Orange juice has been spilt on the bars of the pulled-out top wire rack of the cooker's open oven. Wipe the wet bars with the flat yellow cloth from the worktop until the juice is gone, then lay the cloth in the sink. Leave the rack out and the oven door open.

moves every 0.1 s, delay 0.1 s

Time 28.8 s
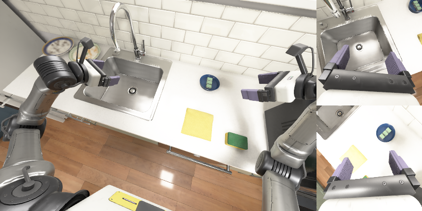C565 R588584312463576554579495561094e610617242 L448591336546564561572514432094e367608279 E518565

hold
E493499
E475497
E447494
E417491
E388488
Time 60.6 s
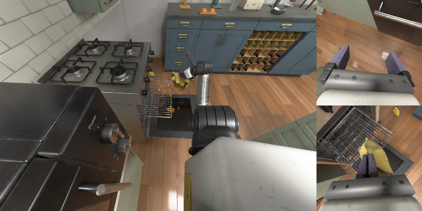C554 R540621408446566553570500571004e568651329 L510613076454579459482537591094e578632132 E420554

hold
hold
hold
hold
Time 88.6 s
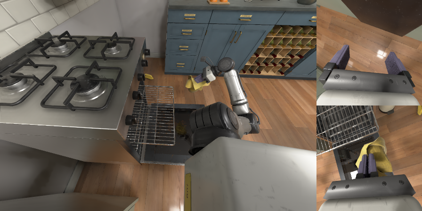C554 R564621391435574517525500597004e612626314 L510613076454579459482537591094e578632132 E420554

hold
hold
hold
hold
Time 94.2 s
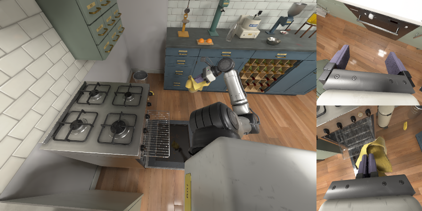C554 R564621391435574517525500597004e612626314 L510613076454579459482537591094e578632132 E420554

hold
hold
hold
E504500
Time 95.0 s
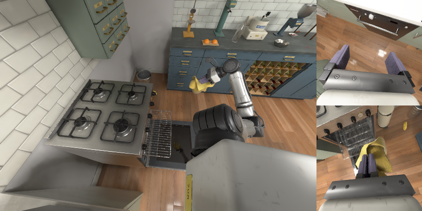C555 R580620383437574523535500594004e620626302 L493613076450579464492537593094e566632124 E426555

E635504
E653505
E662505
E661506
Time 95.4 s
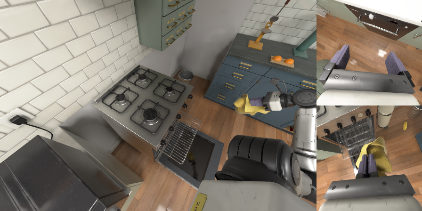C556 R646620318459574554580500560004e636625228 L408612105439579496543537582094e496632107 E458556

E652505
E633505
E608504
E575503
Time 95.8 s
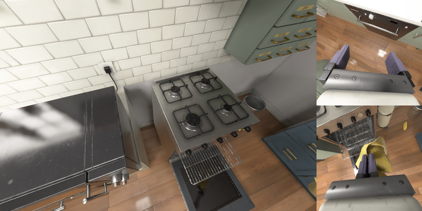C557 R666620216499574567600500501004e605625149 L348612185448579533583537541094e420632134 E495557

hold
hold
hold
hold
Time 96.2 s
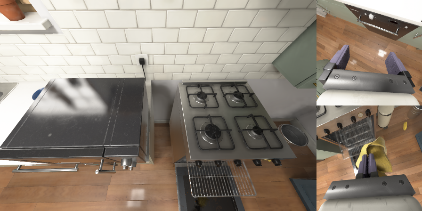C557 R659620184512574566598500482004e586625131 L341612216456579543590537524094e402631152 E506557

hold
hold
hold
B500501500
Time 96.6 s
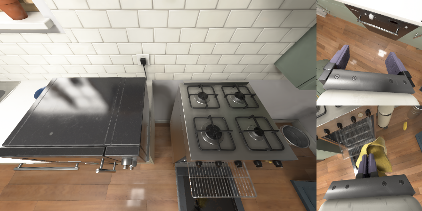C557 R659620184512574566598500481004e585625130 L341612216456579543590537524094e401631152 E506557

B499503500
L500500500 B499507500
B499511500
B499515500
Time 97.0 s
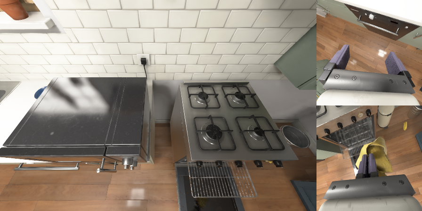C557 R659619183512574566598500481004e584625130 L341612216456579543590537524094e401631152 E506557

B498519500
B497523500
B497527500
B497530500
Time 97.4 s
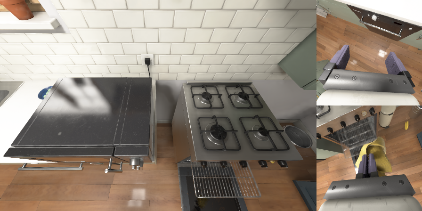C557 R659619184512574566598500481004e584625130 L341612216456579543590537524094e400632152 E506557

B496534500
B496537500
B496541500
B495544500
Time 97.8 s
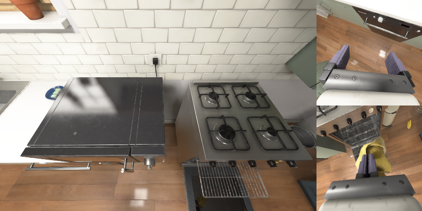C557 R659619183512574566598500481004e583625130 L341612216456579543590537524094e399631152 E506557

B494548500
B494551500
B494554500
B494557500
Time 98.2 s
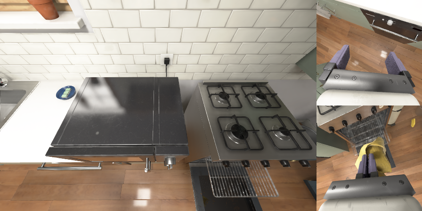C557 R659620184512574566598500481004e582625130 L341612216456579543590537524094e398632152 E506557

B494560500
B493562500
B493564500
B493566500
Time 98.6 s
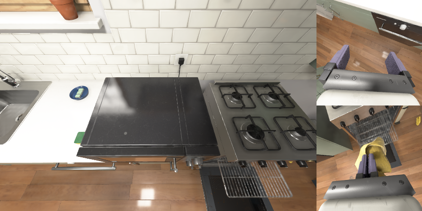C557 R659620184512574566598500481004e582625130 L341612216456579543590537524094e398632152 E506557

B492569500
B492571500
B492572500
B492573500
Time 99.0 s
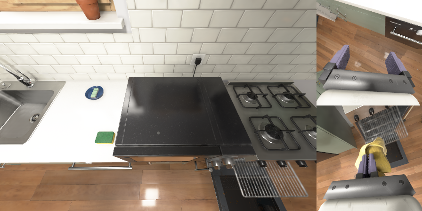C557 R659620183512574566598500481004e581625130 L341612216456579543590537524094e398631152 E506557

B492575500
B492575500
B492576500
B491577500
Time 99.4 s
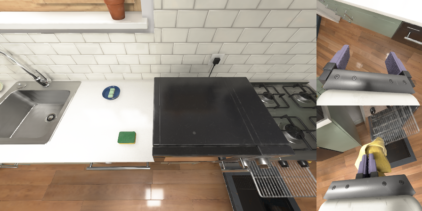C557 R659620184512574566598500481004e581625130 L341612216456579543590537524094e397632152 E506557

B491578500
B492578500
B492578500
B491578500
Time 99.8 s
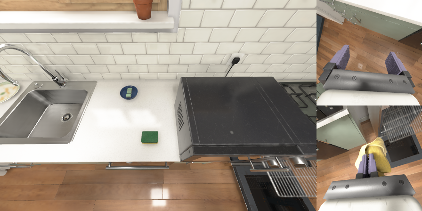C557 R659620184512574566598500481004e581625130 L341612216456579543590537524094e397632152 E506557

B491577500
B492577500
B492576500
B491575500
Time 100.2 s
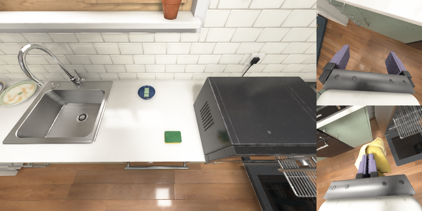C557 R659620184512574566598500481004e581625130 L341612216456579543590537524094e397632152 E506557

B492573500
B493572500
B492570500
B492569500
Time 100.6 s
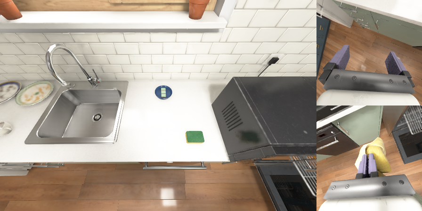C557 R659620184512574566598500481004e582625130 L341612217456579543590537524094e398632152 E506557

B493567500
B493564500
B493562500
B493560500
